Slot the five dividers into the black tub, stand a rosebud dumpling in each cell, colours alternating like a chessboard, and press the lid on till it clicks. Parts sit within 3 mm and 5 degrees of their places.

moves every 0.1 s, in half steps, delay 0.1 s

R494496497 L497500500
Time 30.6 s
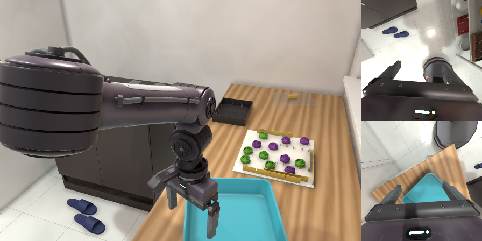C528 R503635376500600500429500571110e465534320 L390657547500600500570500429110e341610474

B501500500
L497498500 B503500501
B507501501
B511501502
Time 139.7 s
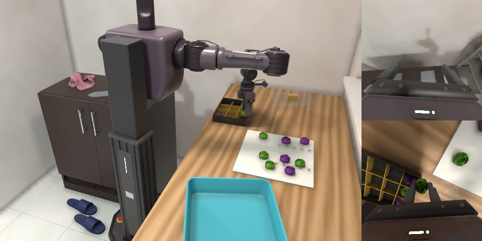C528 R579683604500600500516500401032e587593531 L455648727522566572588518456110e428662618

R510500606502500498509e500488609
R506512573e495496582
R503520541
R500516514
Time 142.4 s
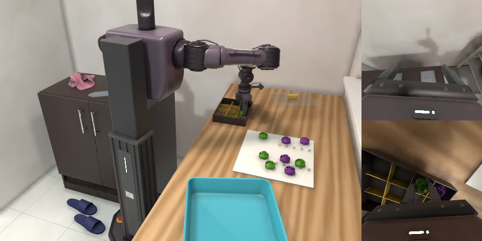C528 R581696625500600500516500401033e586597557 L455648727522566572588518456110e427662618

hold
hold
hold
hold
R498498500500500500512
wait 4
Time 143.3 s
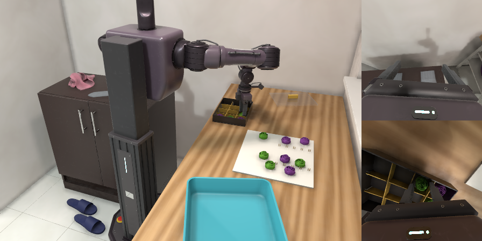C528 R581696625500600500516500401045e586597557 L455648727522566572588518456110e427662618

hold
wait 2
R498472498
R499444492500500500509
R506434466500498500500
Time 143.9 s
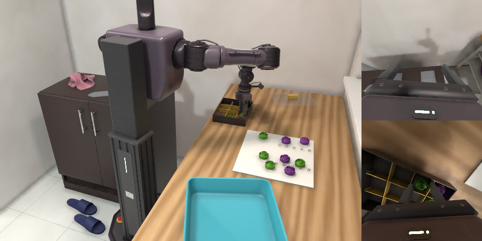C528 R581695625500600500516500401045e587596557 L455648727522566572588518456110e427662618

R516440433500494500500
R525464404500492500500
R529490387500492500500
R532500379500492500500
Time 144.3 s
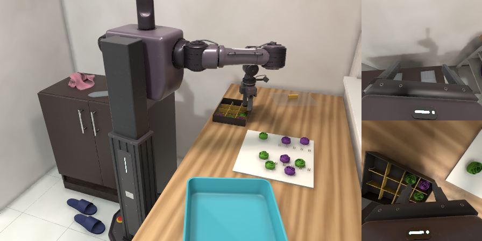C528 R584682612500600501519501402054e588591541 L455648727522566572588518456110e428662618

R532502379498492500500
R530500381498492500500
R530500381500490500500
R532500379500490500500
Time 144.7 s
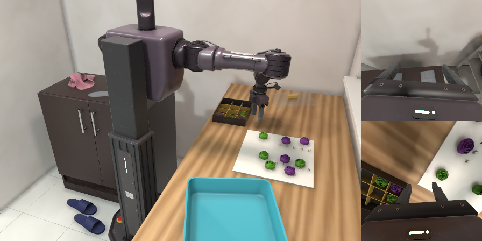C528 R592682585500600500525500403054e582591515 L455648727522566572588518456110e428662618

R532500381500492500500e445502415
R530500381500492500500e442506423 Le495500506
R530500381498492500500e443494433
R530500381498492500500e447470450
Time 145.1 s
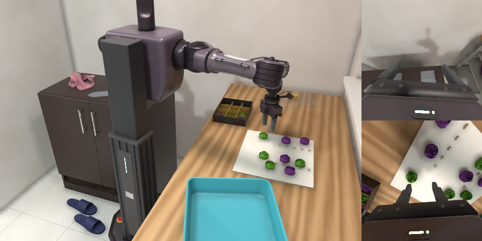C528 R599683557500600501532501405054e569591494 L455648727522566572588518456110e427663618

R532502381498490500500e453466456
R531506387500490498500
R525516400500492498500
R516530433
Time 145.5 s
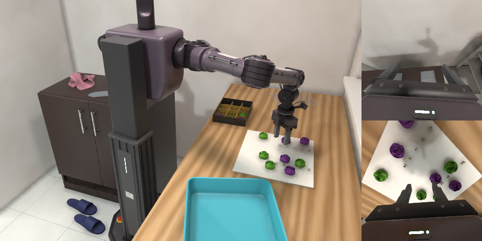C528 R606683534500600500538500408054e558586484 L455648727522566572588518456110e428662617

R507538471
R501526492
hold
hold
